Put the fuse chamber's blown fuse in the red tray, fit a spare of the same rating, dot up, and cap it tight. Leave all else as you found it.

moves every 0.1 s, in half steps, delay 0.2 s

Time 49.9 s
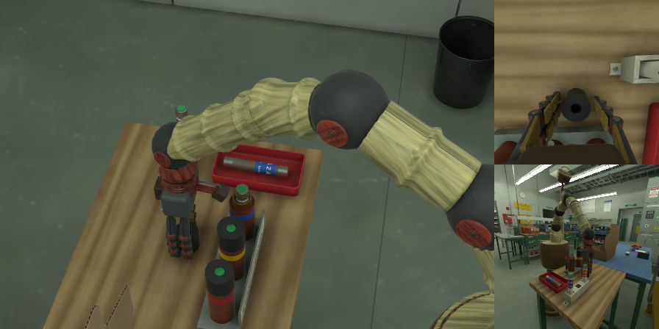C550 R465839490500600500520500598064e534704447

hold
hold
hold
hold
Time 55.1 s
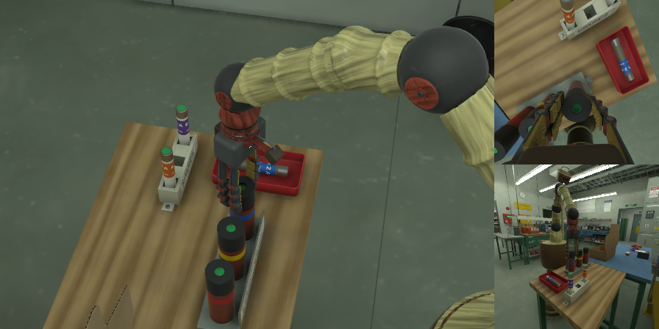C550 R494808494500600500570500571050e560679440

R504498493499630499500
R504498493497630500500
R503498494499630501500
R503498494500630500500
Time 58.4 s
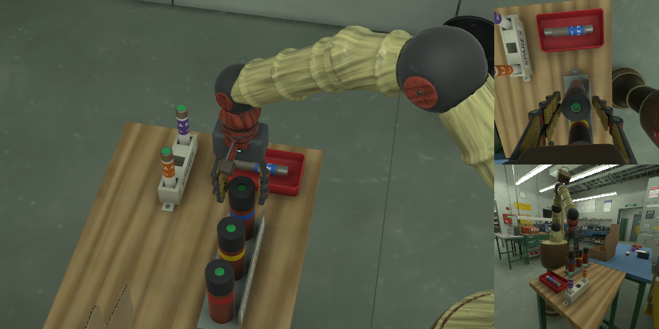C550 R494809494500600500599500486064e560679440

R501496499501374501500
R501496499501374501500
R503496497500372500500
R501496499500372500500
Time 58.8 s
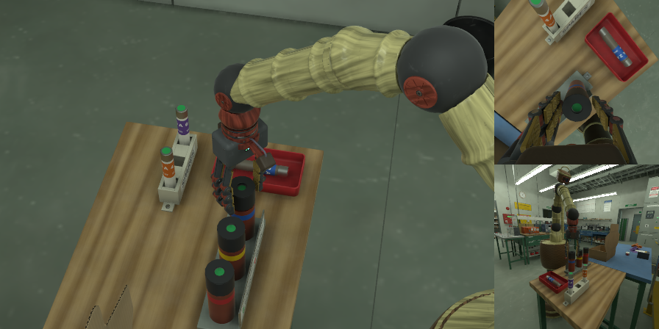C550 R494809494500600500573500568064e560679440

R500496497500398500476
R501496499500446500500
hold
hold
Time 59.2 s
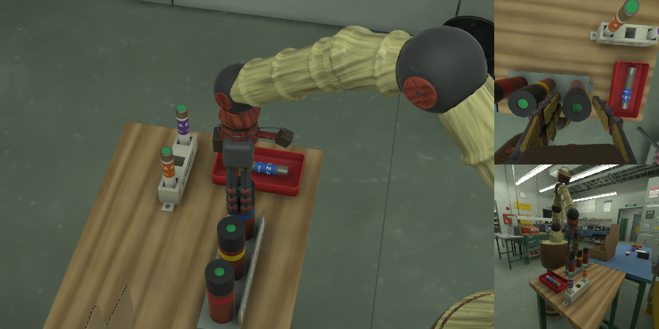C550 R494809494500600500504500600064e560679440

hold
hold
hold
hold
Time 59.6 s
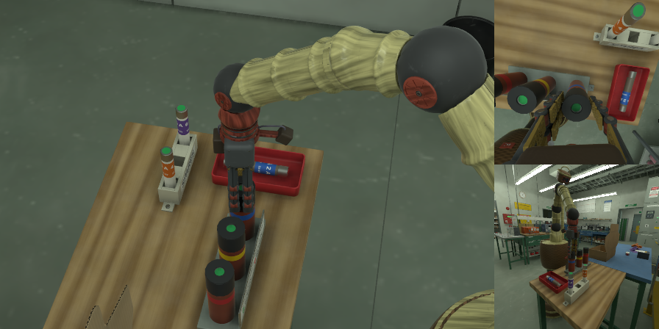C550 R494809494501600500502500600051e560679440

hold
hold
R502496496500526500500
R502496496500574500500
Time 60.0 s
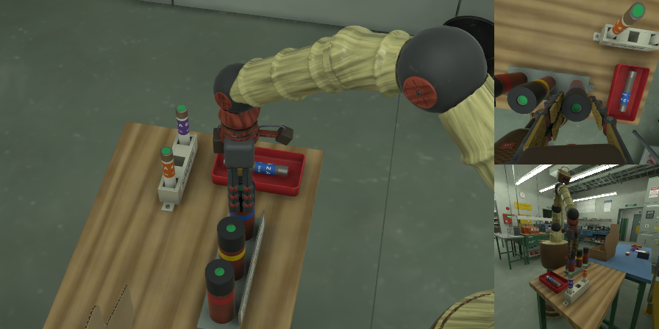C550 R494809494501600500502500600050e560679440

R502496496500612500500
R502496496500626500500
R502496496500628500500
R502496496500630500500
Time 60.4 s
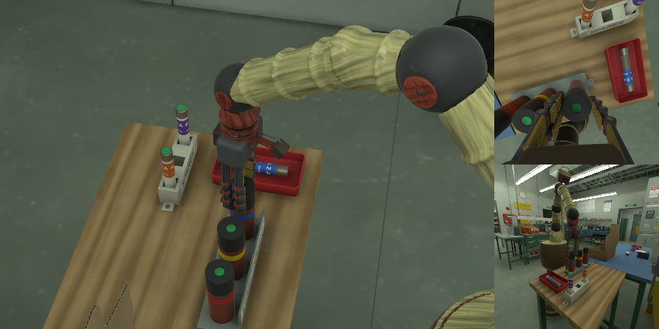C550 R494809494500600500553500585050e560679440

R502496496500630500500
R502498496500630500500
R502498496500628500500
R502498496500628500500
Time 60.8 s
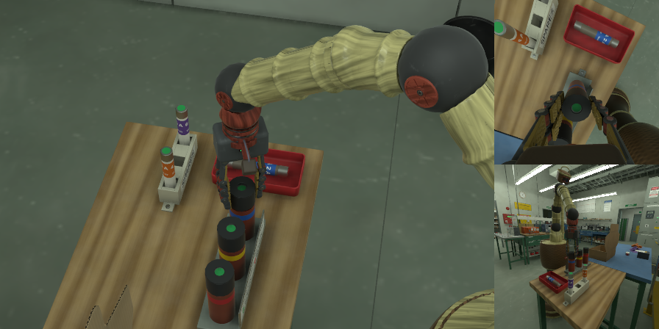C550 R494809494500600500599500512050e560679440

R502498496499630499500
R502498496499630499500
R500498497499630499500
R500498497499628499500
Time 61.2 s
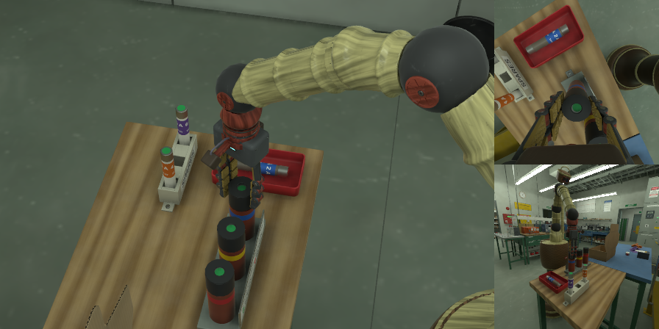C550 R494809494499600500571501430050e560679440

R500496497499628499500
R500496497499630499500
R500496497499604499500
R500496497497556500500
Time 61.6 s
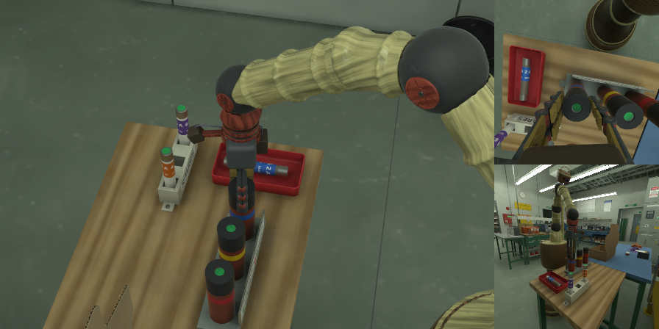C550 R494809494500600501491501400050e560679440

hold
R500496497499502501500
hold
hold
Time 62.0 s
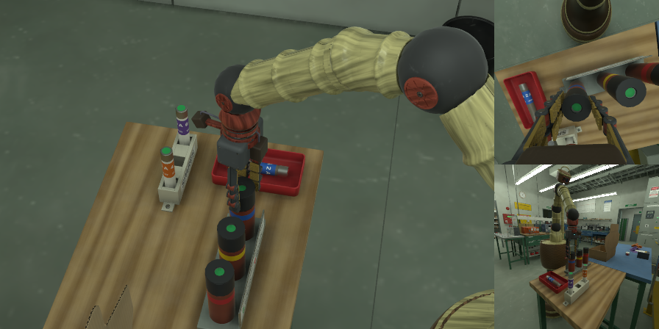C550 R494809494500600501457501410050e560679440

R500496497499500501514
hold
hold
hold
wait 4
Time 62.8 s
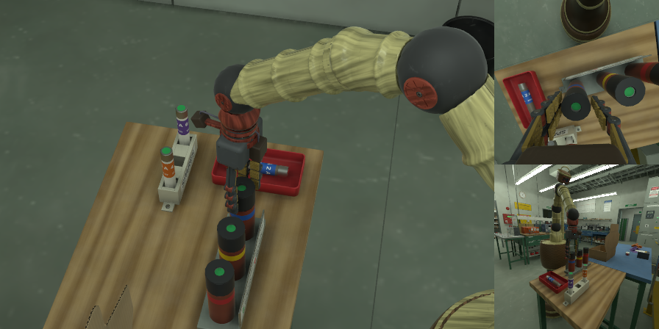C550 R493809494500600500457500410063e560679440

R504496499500492500500
R503496497500450500500
R503498497500404500500
R503498497500378500500
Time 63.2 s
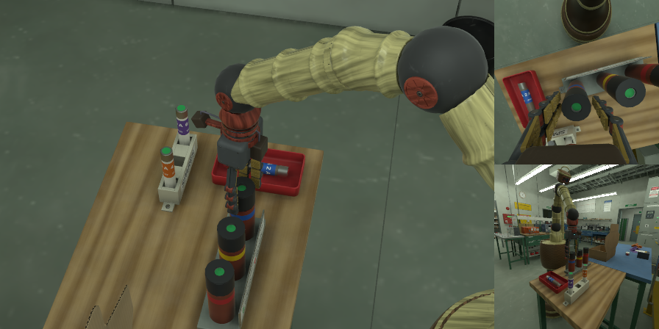C550 R494809494500600500461500408064e560679440

R503496497500372500500
R501496499501372501500
R501496499500372503500
R503496497500372500500
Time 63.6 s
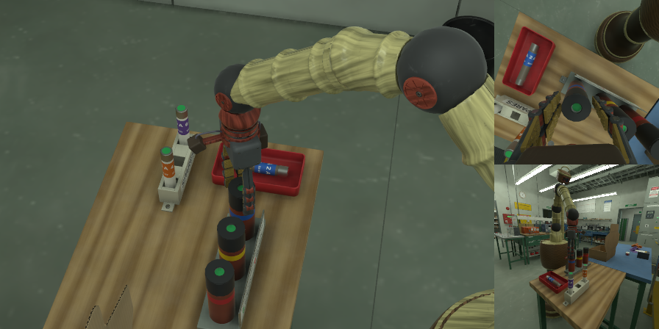C550 R494809494500600500542500409064e560679440

R503496497500372500500
R500496497500372500500
R501498499500374500500
R501496499500374500500
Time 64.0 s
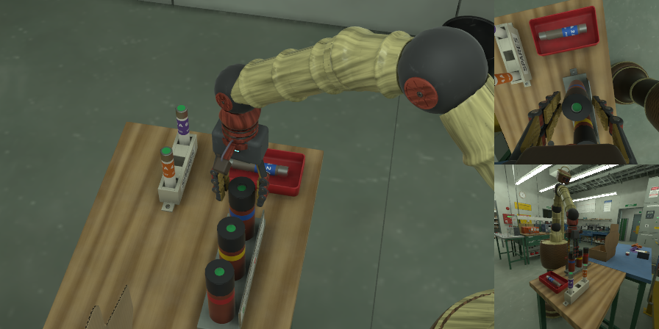C550 R494809494500600500597500476064e560679440

R503496497500372500500
R503496497499372501500
R503496497499372501500
R501496499501372501500
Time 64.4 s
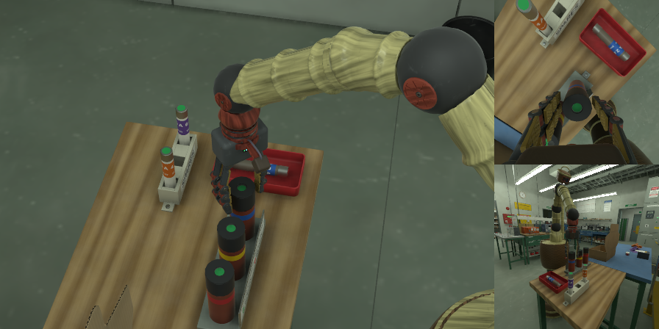C550 R494809494500600500580500560064e560679440

R501496499501380501476
R501496499500422500500
R501498499500468500500
hold
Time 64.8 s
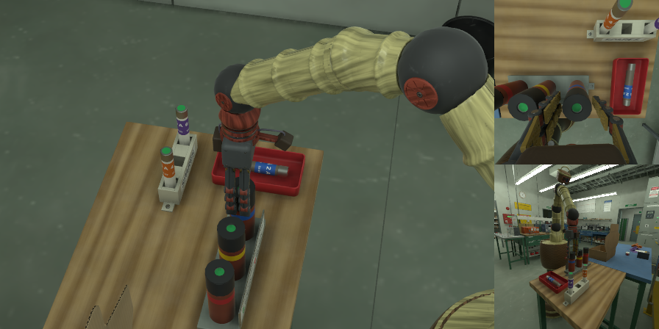C550 R494809494500600500508500600064e560679440

hold
R503494497
hold
hold
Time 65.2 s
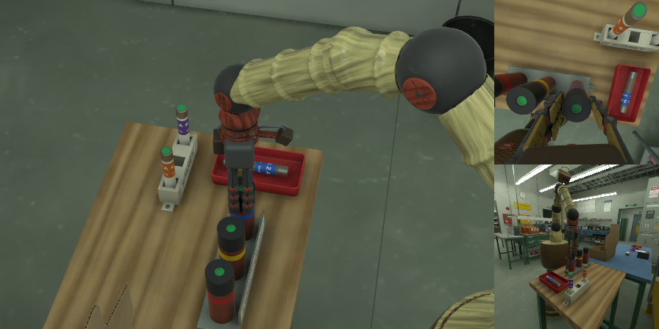C550 R494809494500600500502500600051e560680440

R503494497500508500500
R503494497500550500500
R503496497500596500500
R503496497500622500500
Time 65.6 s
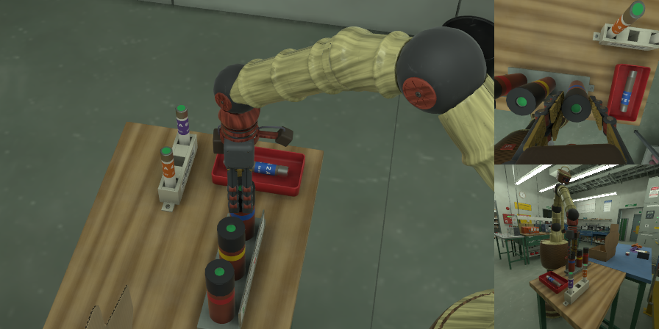C550 R494809494500600500506500600050e560680440

R502496496500628500500
R502496496500628500500
R502496496500628500500
R502496496499628499500
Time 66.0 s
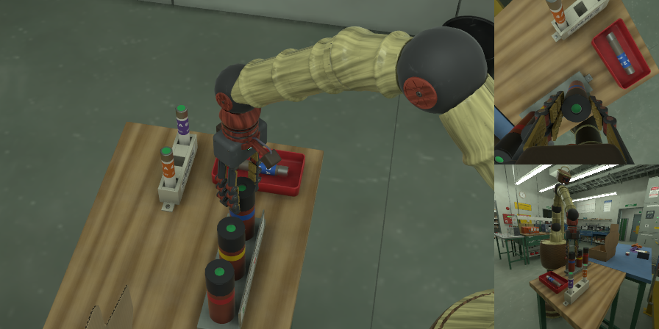C550 R494809494500600500578500562050e560680440

R502496496499628499500
R502496496499628499500
R502496496499628499500
R500496494499628499500
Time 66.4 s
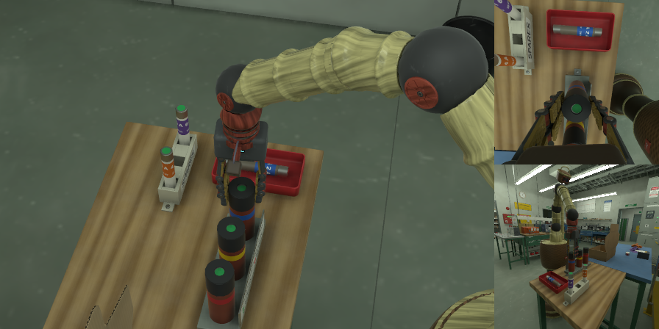C550 R494809494499600500598501478050e560680440

R500496494499628499500
R499496496499628499500
R500496497499624499500
R500496497499604499500
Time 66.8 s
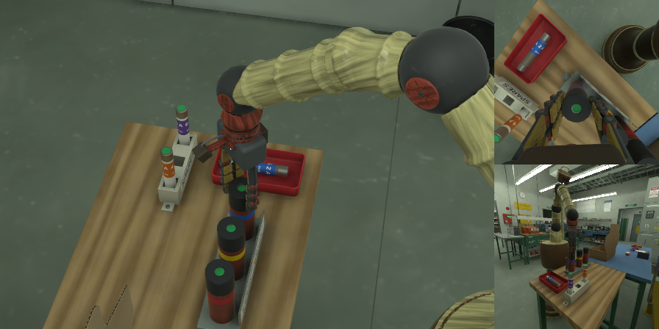C550 R494809494499600501544501410050e560679440

R500496497499582499500
R500494497497568500500
R500496497497562500500
R504496496500546500500
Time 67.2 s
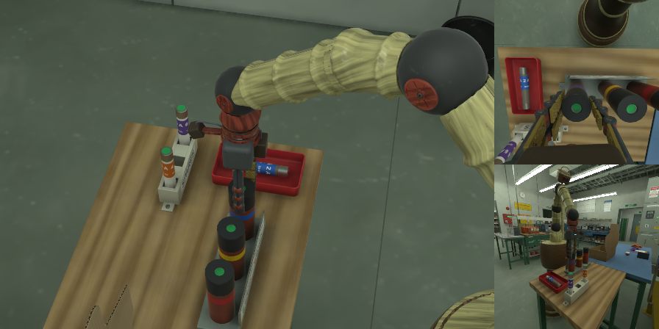C550 R494810494500600501480501402050e560680440

hold
hold
hold
R503496497500504500514
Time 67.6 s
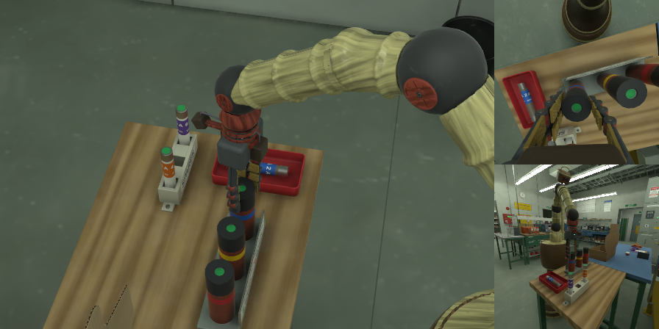C550 R494810494500600500458500409050e560680440

hold
hold
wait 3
R501496499
hold
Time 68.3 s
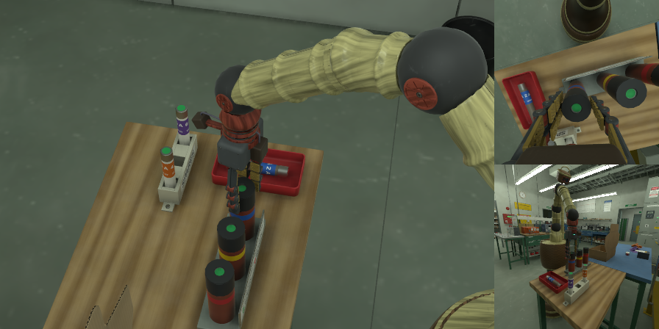C550 R494809494500600500457500410058e560680440

hold
hold
R500476497
R500452497500500500521
R501422499
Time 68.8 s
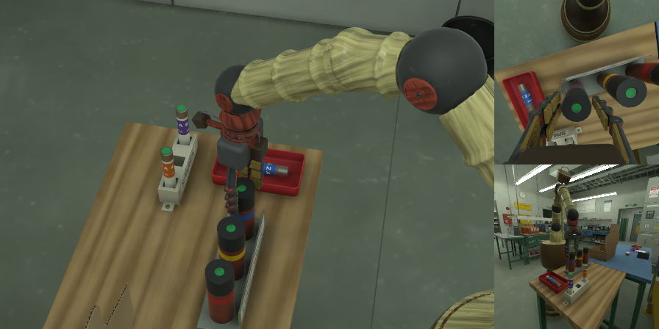C550 R494809494500600500456500410064e560680440

R503408497500500500540
R501402499500500500540
R501410499500500500540
R501432499500500500540
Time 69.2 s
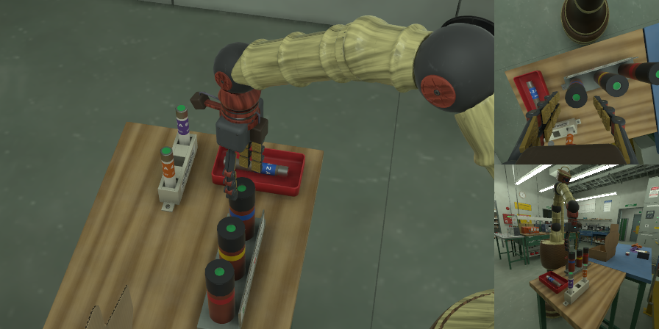C550 R494794494500600500456500410072e564675437

R501452499500500500540
R501476499499500499539
R501488499
hold
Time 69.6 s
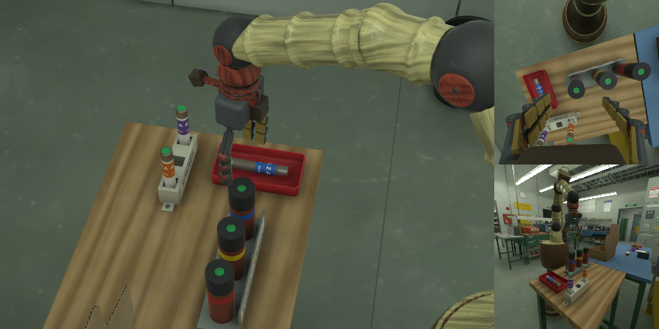C550 R494782494500600500456500410106e568671433

hold
hold
hold
hold
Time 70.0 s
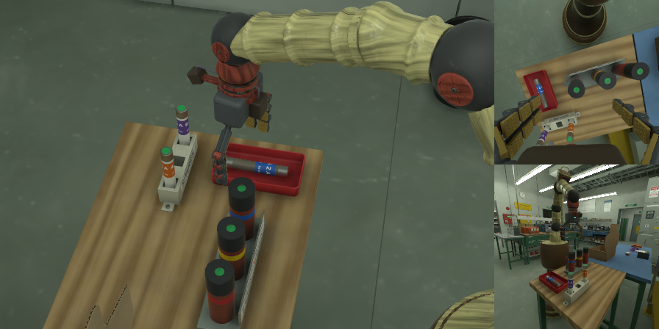C550 R494782494500600500456500410132e568671433

hold
hold
hold
hold
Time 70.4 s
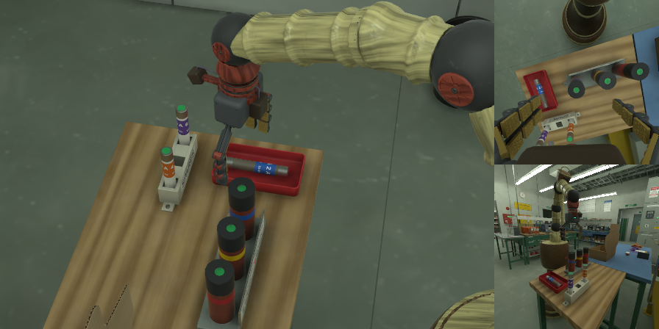C550 R494782494500600500456500410132e568671433

hold
hold
hold
hold
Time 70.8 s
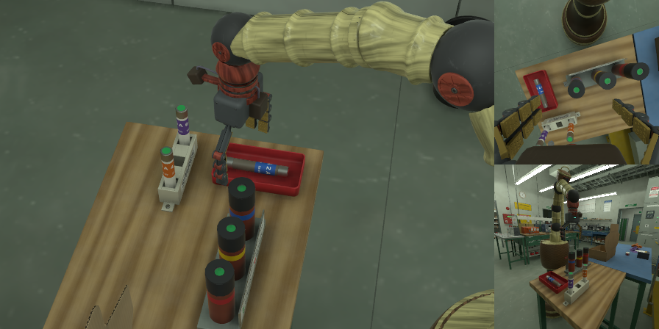C550 R494782494500600500456500410132e568671433

done
